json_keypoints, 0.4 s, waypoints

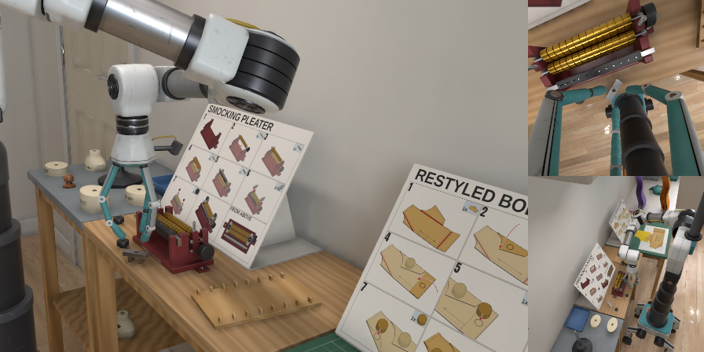R 275 28 65, 0 0 -100, -68 -74 0, 40, tips 0 -26 200, 23 13 199, -23 13 200. Camera 4 -1041 500, 44 85 -28, 89 -45 3
{"arm": {"points": [275.4, 28.7, 185.3, 295.3, 50.4, 65.2, 254.9, 6.3, 65.4], "thumb": [0.0, -26.2, 199.7], "index": [22.5, 13.4, 199.5], "middle": [-23.0, 13.0, 199.6]}}

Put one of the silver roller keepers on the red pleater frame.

{"arm": {"points": [270.6, 29.5, 140.6, 288.4, 50.3, 20.6, 251.6, 10.1, 20.6], "thumb": [0.0, -23.7, 199.7], "index": [21.2, 12.2, 199.5], "middle": [-20.7, 11.8, 199.6]}}
